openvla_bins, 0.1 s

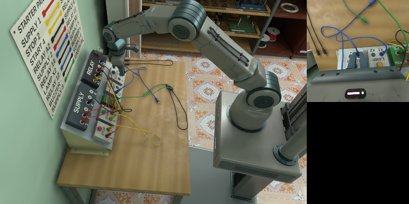R -148 -144 1124, 6 63 77, -6 77 -63, 10. Base. Camera 1692, 6 -64 -77

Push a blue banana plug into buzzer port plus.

128 129 129 128 128 128 1 128 128 128
